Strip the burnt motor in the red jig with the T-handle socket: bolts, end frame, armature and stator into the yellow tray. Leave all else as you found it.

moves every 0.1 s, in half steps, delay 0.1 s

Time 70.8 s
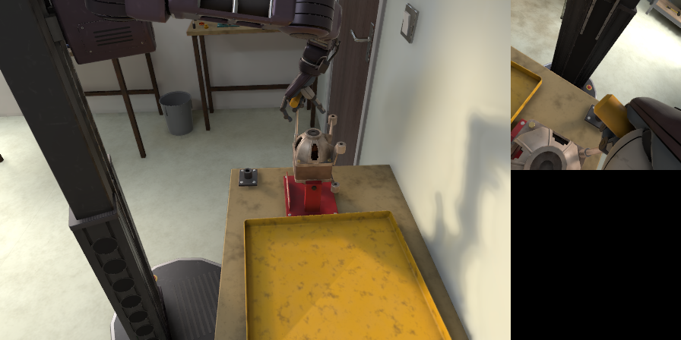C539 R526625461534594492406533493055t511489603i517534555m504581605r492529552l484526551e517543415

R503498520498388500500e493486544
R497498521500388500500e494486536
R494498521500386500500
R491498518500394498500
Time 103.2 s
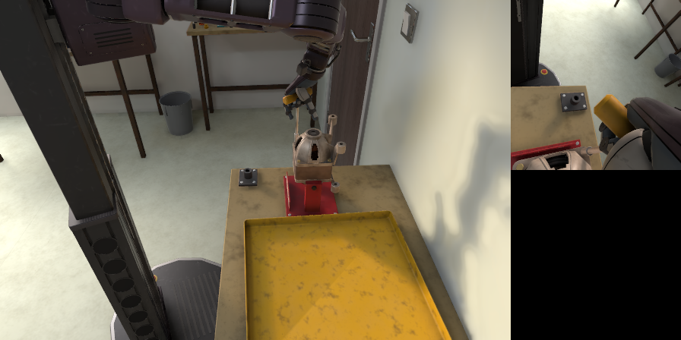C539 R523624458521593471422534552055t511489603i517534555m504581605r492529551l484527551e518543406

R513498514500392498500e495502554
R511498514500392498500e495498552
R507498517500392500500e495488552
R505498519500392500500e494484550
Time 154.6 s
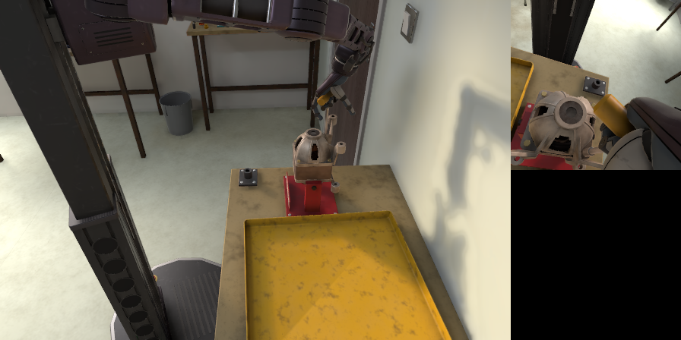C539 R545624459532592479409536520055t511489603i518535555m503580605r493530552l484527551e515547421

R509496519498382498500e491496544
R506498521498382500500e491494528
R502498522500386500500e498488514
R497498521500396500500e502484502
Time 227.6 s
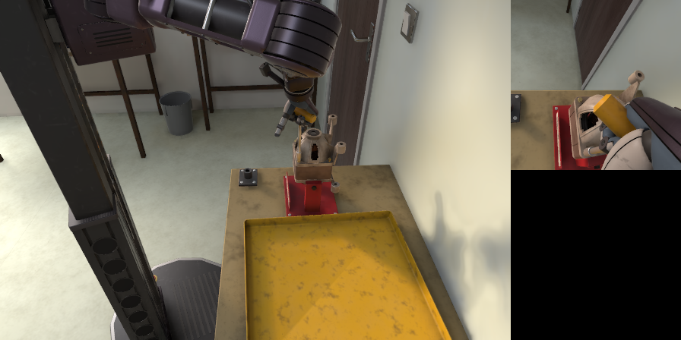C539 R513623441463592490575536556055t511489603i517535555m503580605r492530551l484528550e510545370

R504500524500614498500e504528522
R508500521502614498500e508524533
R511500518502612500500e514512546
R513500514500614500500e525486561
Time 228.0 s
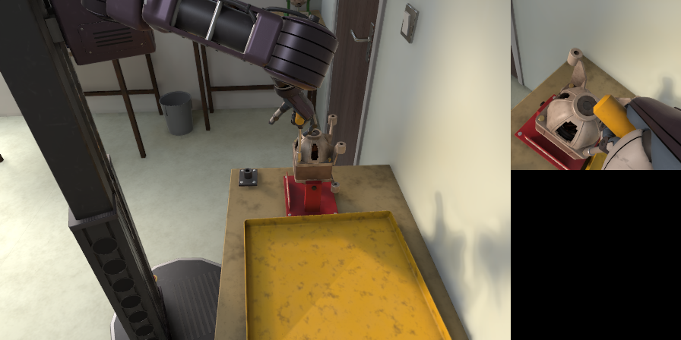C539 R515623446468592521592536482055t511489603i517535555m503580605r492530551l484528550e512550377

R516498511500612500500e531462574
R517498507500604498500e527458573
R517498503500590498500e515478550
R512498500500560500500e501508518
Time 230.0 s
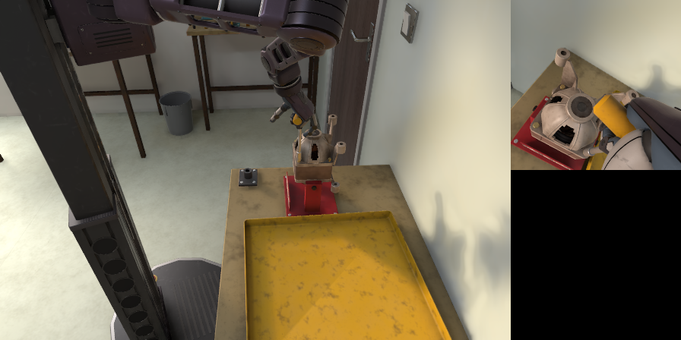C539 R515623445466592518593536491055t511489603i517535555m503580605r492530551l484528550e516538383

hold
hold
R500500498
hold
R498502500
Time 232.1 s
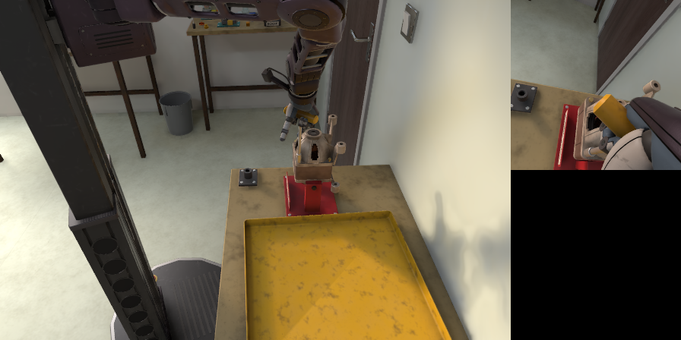C539 R515625437474592472532536588055t511489603i517535555m503580605r492530551l484528550e517527383

R508498490500418500500e491546471
R508498488500410502500e492554477
R512498490500396500500e499538504
R516498497500386500500e504524526
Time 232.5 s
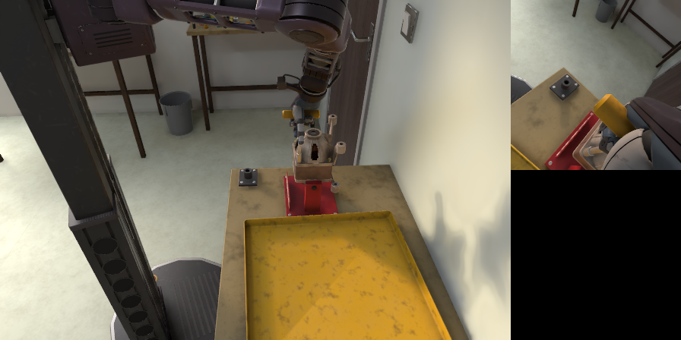C539 R519624434497592462470536588055t511489603i517535555m503580605r492530551l484528550e516536380

R519498503500384500500e509514541
R517500507500384500500e510510547
R516498509500384500500e511504551
R514498512500384500500e509498551
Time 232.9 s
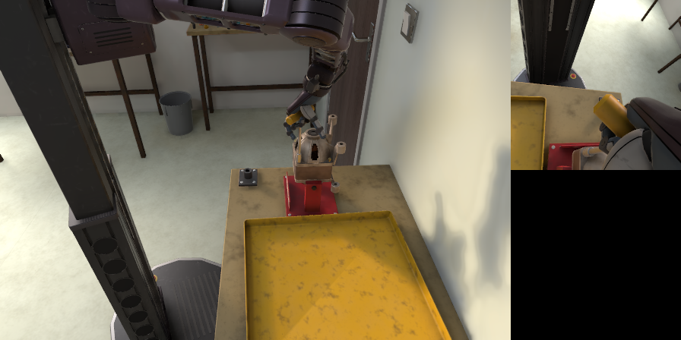C539 R524625436526592473413535535055t511489603i517535555m503580605r492530551l484528550e518539390

R513498514500384500500e506496546
R509498519500384500500e504492546
R503498520500384500500e504484546
R499498520500384500500e504480534
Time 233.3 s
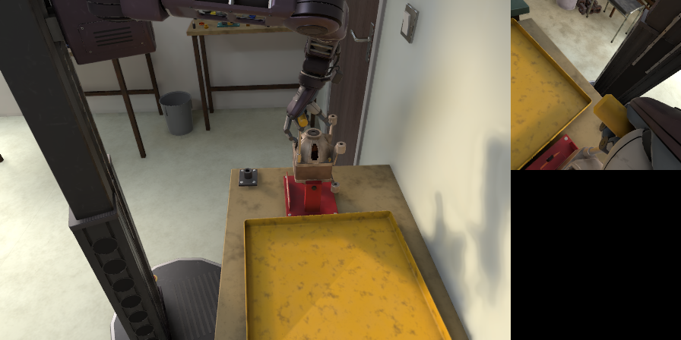C539 R527624440538593502416535458055t511489603i517535555m503580605r492530551l484528550e519537400

R496498521500384500500e502482526
R494498521500386502500e501482518
R489496520500386502500e500490510
R485500517500392500500
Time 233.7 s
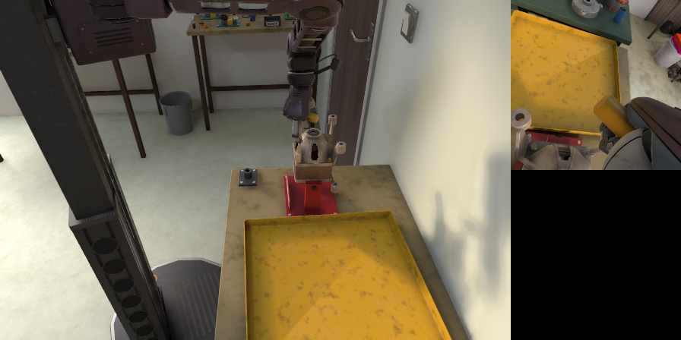C539 R525624445522593530477535409055t511489603i517535555m503580605r492530551l484528550e519534404

R484498513500400500500
R485498509500420500500
R489498506500448500500e502472512
R492496503500472500500e499462527
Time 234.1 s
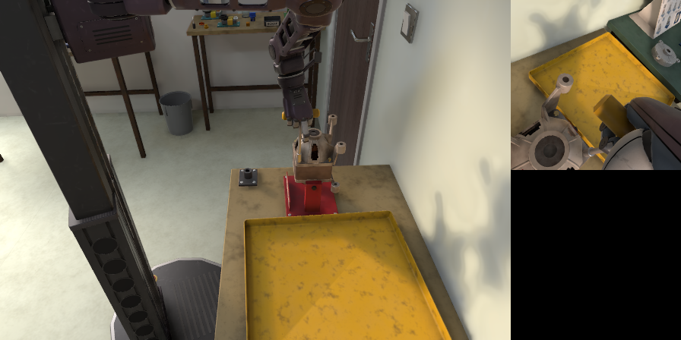C539 R522624447502593538532535412055t511489603i517535555m503580605r492530551l484528550e519530405

R496492503
R496490503
R498492500
R498492498500500500500
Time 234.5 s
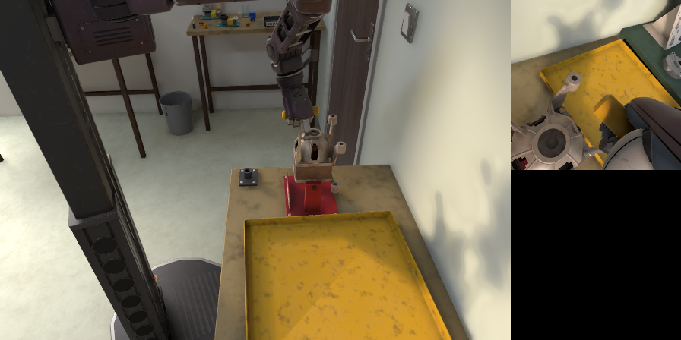C539 R522623447500593538535535413055t511489603i517535555m503580605r492530551l484528550e519526407

hold
hold
R498500502500502500500
R500500502500514500500e501512492
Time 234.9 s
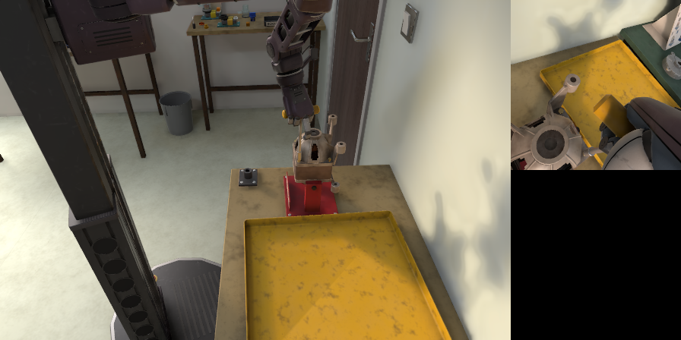C539 R522623447500593538535535413055t511489603i517535555m503580605r492530551l484528550e519526407

R502498500500532500500
R507498495500558500500e503522491
R511498492500582500500
R510500488498600500500
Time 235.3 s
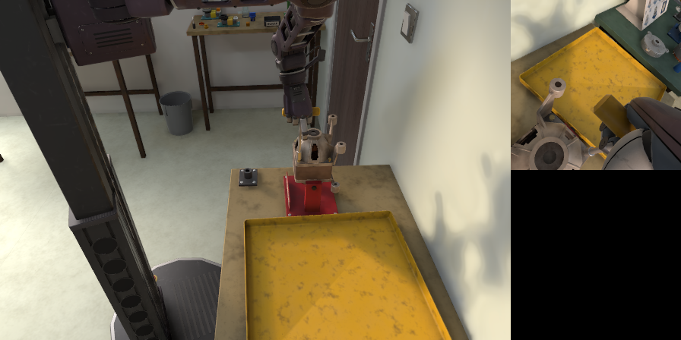C539 R524623446515592535498536407055t511489603i517535555m503580605r492530551l484528550e519530405

R507500485498610498500
R505498483500614498500e500516486
R503498481500614500500e499510482
R497498480500614500500
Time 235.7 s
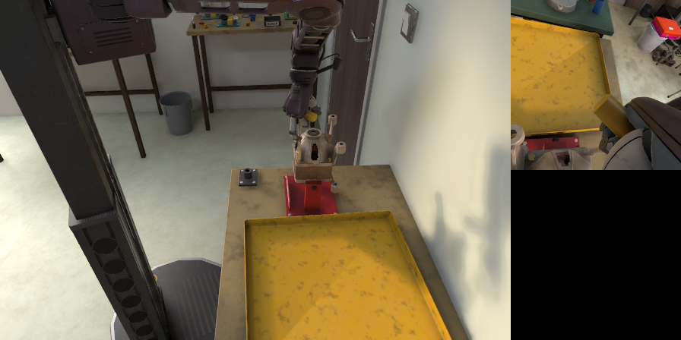C539 R527623442536593512430535438055t511489603i517535555m503580605r492530551l484528550e519534402

R493500481500616498500
R489500482500616500500e497508458
R487498484500614500500e496502456
R482498487498614500500e493500450
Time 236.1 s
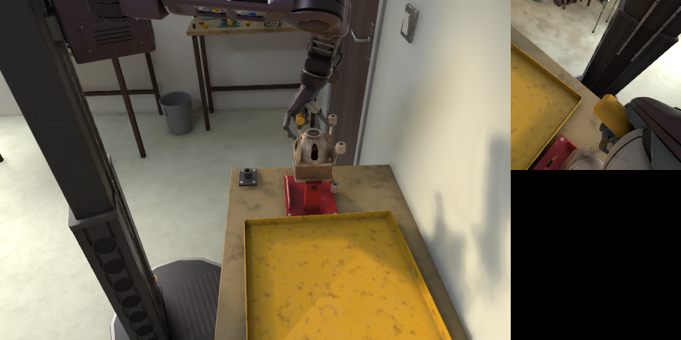C539 R525623437532593481407535513055t511489603i517535555m503580605r492530551l484528550e518536394

R478498492498614500500e491496447
R477498496500614500500e488500443
R475498498500616498500e486504440
R476498502500616498500
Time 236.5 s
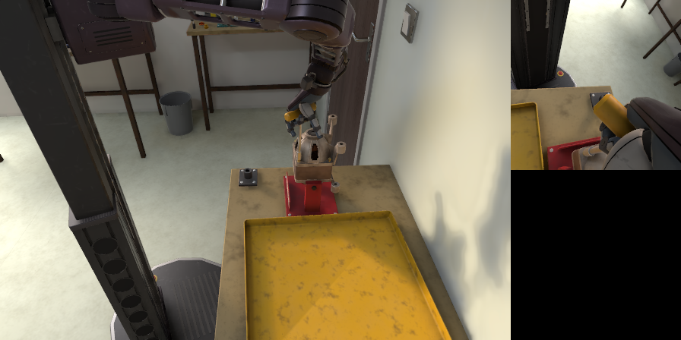C539 R520623434507592462449536578055t511489603i517535555m503580605r492530551l484528550e516536383

R477498508500616500500e483506448
R480498514500612500500e488500466
R484498515500608500500e492494477
R487498518500604500500
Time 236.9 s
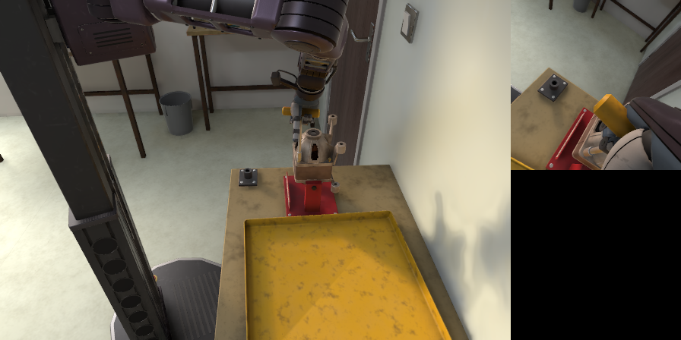C539 R515623437477592469523536590055t511489603i517535555m503580605r492530551l484528550e514536375

R489500520500606500500
R493500519500610498500
R497500521500614498500
R502498522502610498500
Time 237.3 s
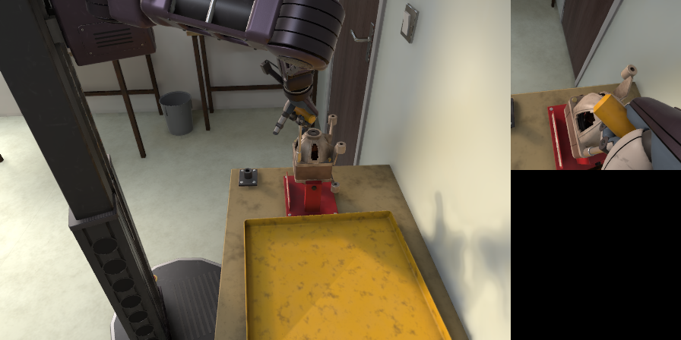C539 R514623441462592494581536546055t511489603i517535555m503580605r492530551l484528550e512543373

R506498521502600498500e501530518
R505500515500582500500
R504500510500556500500
R501500506500530498500
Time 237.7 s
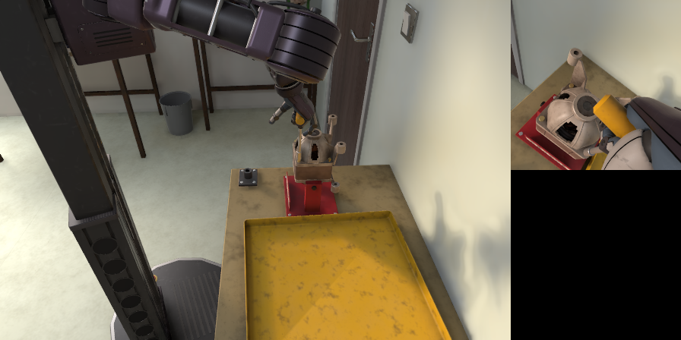C539 R515623445466592517593536493055t511489603i517535555m503580605r492530551l484528550e512548376

hold
R498500500500502500500
R498502502
R498504502
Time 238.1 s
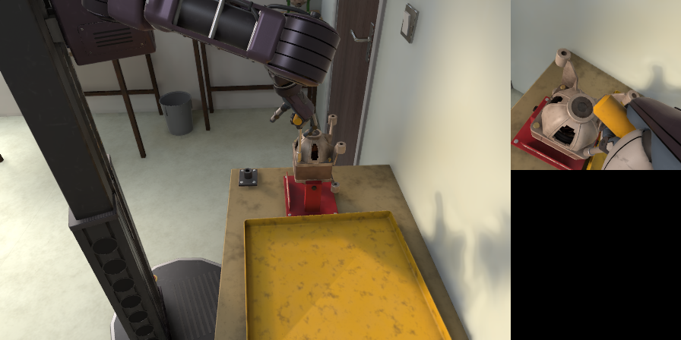C539 R515623445467592519593536488055t511489603i517535555m503580605r492530551l484528550e512549377

R498506502
R498506500
hold
hold
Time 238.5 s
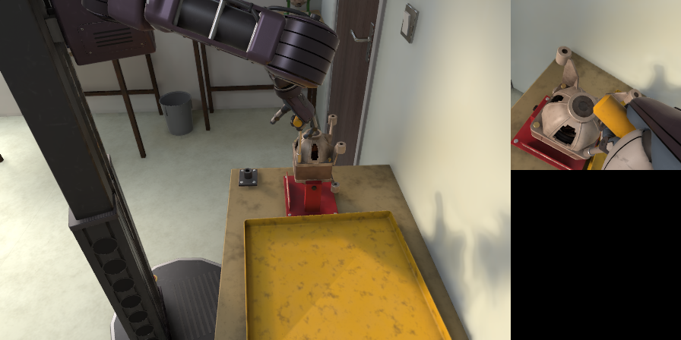C539 R516625445467592519593536488055t511489603i517535555m503580605r492530551l484528550e512550377

R496498501
R496498501500486500500
R493498497500468500500
R493498493500442500500e499478484
R492498487500418500500e499470480
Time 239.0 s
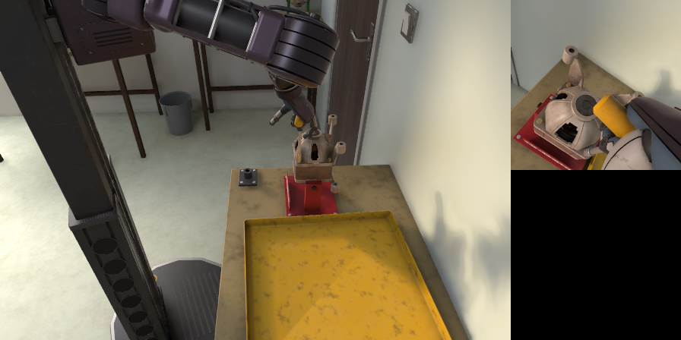C539 R515625445464592513593536504055t511489603i517535555m503580605r492530551l484528550e512548375

R493498483500398500500e501460482
R495498481500388500500e505458493
R499498482500388500500e509456505
R503498483500392500500e513456518
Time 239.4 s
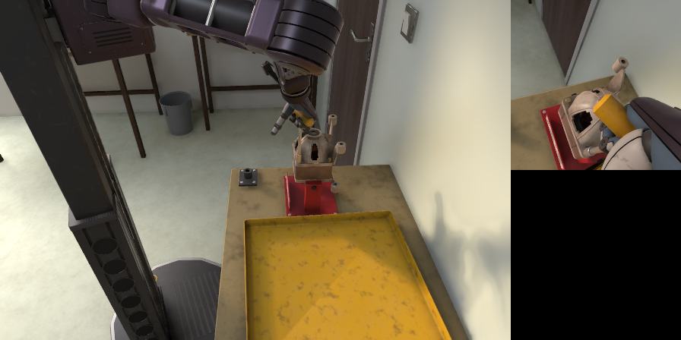C539 R514625440464592485566536566055t511489603i517535555m503580605r492530551l484528550e513539374

R508496486500394500500e512470522
R510496488500396500500e507496517
R512498490500394500500e505514517
R514500489500388500500e506518523
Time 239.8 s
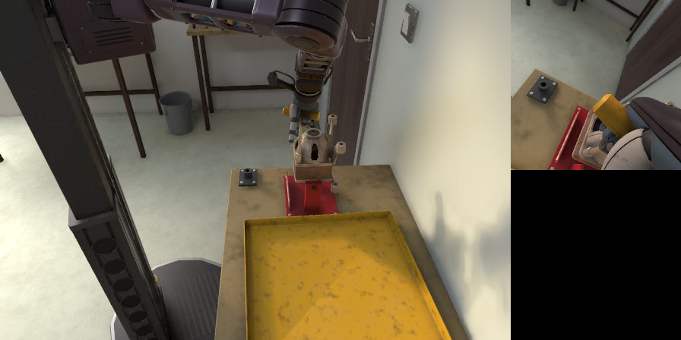C539 R517624436485592465501536593055t511489603i517535555m503580605r492530551l484528550e515537378

R515498495500382500500e510512537
R516498499500382502500e512508545
R519498505500382502500e510508547
R518498509500382500500e508508547
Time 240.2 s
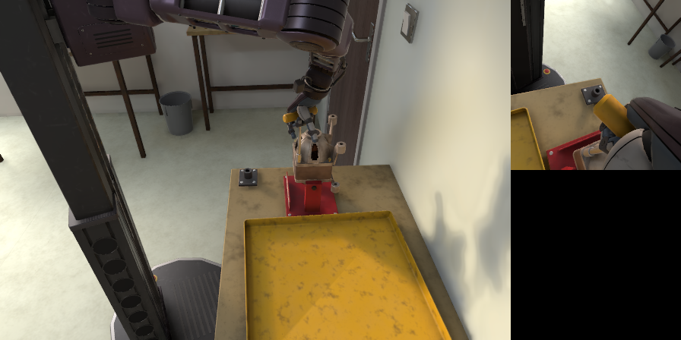C539 R522624435516592465430535562055t511489603i517535555m503580605r492530551l484528550e517539387

R514498512500382500500e509500551
R513498514502384500500e509490551
R509498519502384500500e506486546
R504498522500384500500e503488542
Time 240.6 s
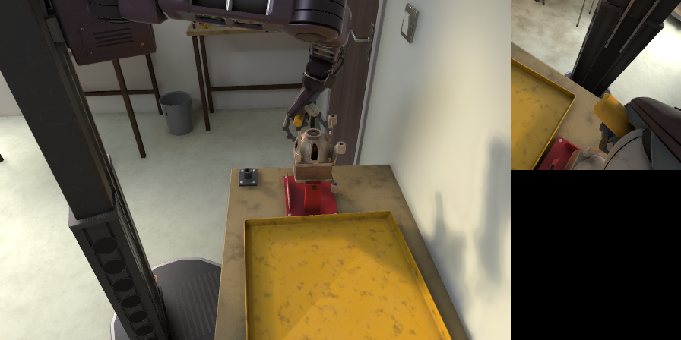C539 R526624438536593490407535487055t511489603i517535555m503580605r492530551l484528550e519538397

R500498522500384500500e504486534
R496498523500384500500e503486528
R491498520500386500500e501486520
R487496518500384500500e500482514
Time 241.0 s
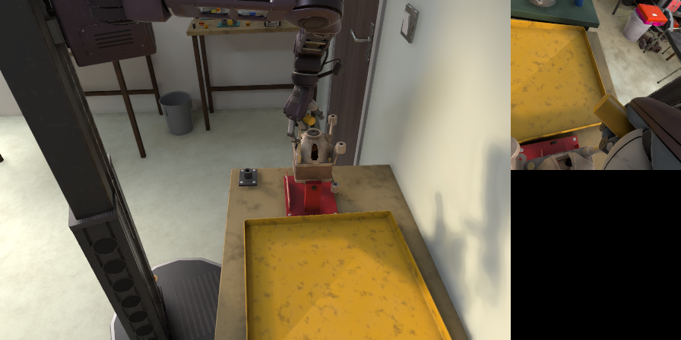C539 R526624443531593521450535421055t511489603i517535555m503580605r492530551l484528550e519535403

R485498517500388500500e501480506
R484498513500398500500e500482502
R483500509500416500500e501476506
R487498506500442500500
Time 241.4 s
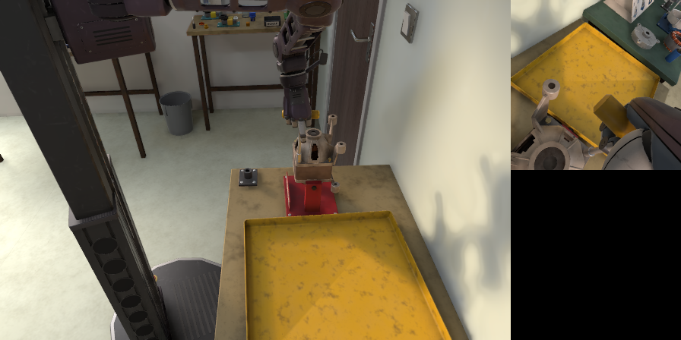C539 R523624447507593537521535409055t511489603i517535555m503580605r492530551l484528550e519530405

R490496504500468502500
R496492503e496454537
R498490502e497468527
R498490502
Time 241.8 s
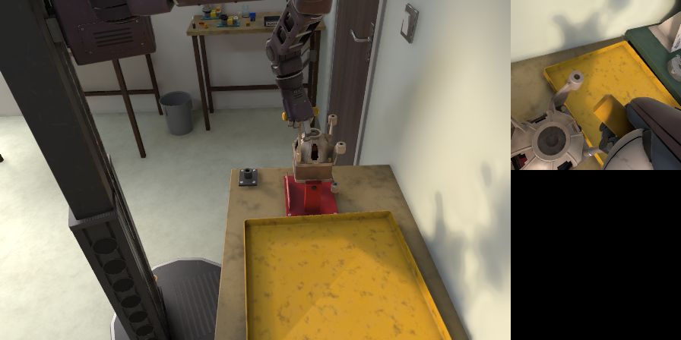C539 R522624448498592538539536415055t511489603i517535555m503580605r492530551l484528550e519524410

R498492498
R498496498
hold
hold
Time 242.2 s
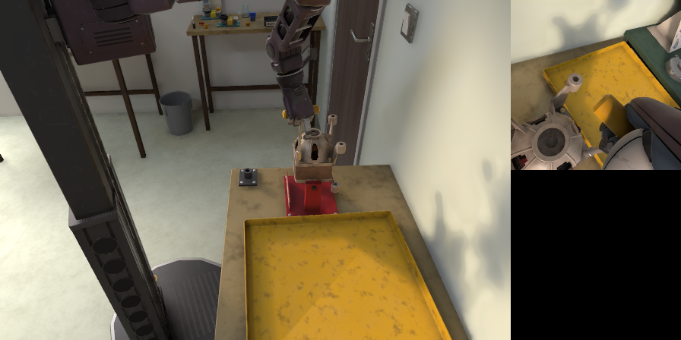C539 R522623447498592538538536415055t511489603i517535555m503580605r492530551l484528550e519523409

hold
R498498500498512498500e501512494
R502498500498530498500e503526481
R508498497500554500500e505542471
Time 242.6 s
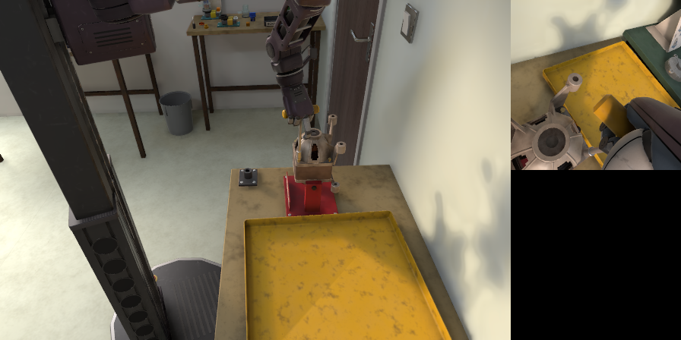C539 R522623447501593537533535412055t511489603i517535555m503580605r492530551l484528550e519526408

R511498492500576500500
R510500488500596500500
R510500488500606498500
R507498485500610498500
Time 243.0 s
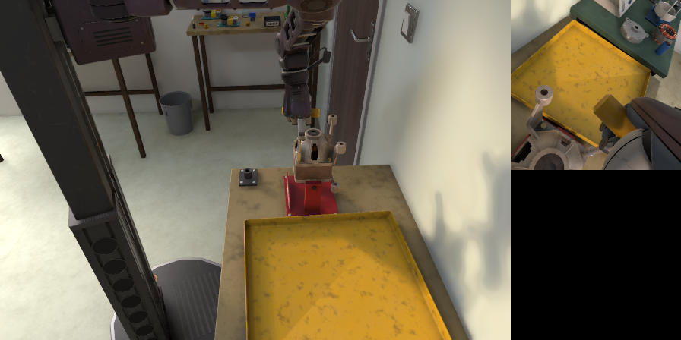C539 R525623445522593530478535409055t511489603i517535555m503580605r492530551l484528550e519532404

R503498481500612500500e499514484
R499500480500612500500e499510480
R497498480500612498500e499510470
R491498481500612500500e497510462
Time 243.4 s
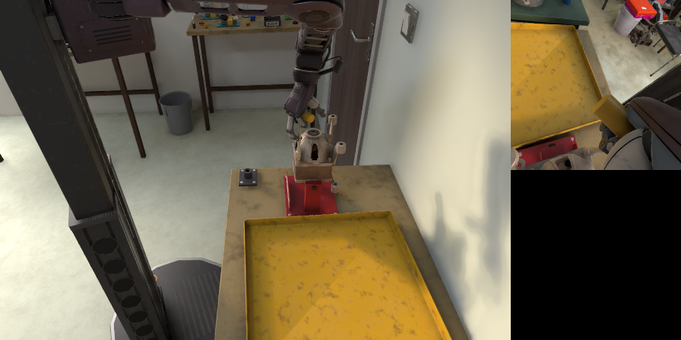C539 R527623440538593504418535455055t511489603i517535555m503580605r492530551l484528550e519535399

R487498484500610500500e497506458
R483498487500610500500e494502454
R480498489500610500500e494500454
R479498494500612500500e492496451
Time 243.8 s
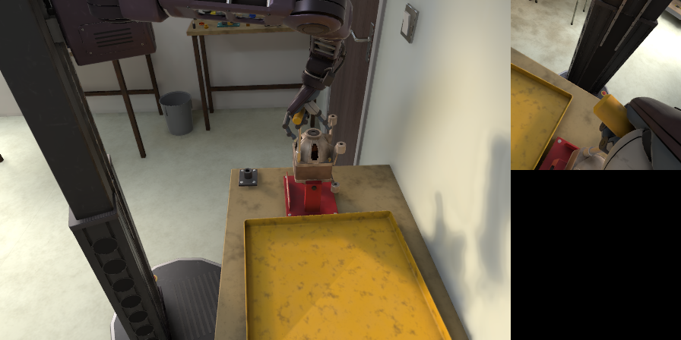C539 R524623436528593475411535530055t511489603i517535555m503580605r492530551l484528550e518536390

R477500496498612500500
R478498500498610500500e487502447
R478498504500612498500e485500446
R477498510500612498500e483506450
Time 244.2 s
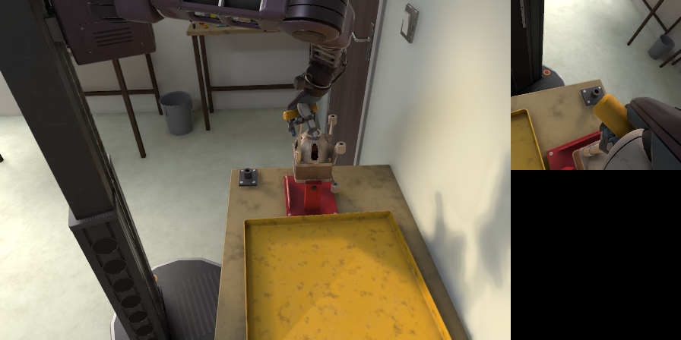C539 R519623434500592461462536585055t511489603i517535555m503580605r492530551l484528550e515536379

R478498514500612500500e482516454
R483498517500612500500e481526459
R487498518500612500500
R491500520500612500500
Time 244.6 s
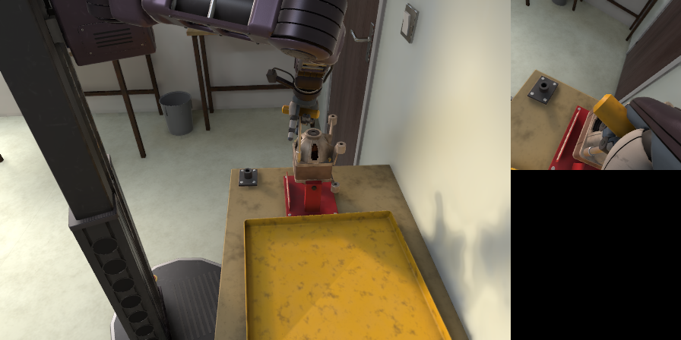C539 R515622437472592473537537586055t511489603i517535555m503580605r492530551l484528550e512540372

R496500521500614498500
R502500522500614498500
R504498524500614498500e501532520
R508498521500614498500e508524533
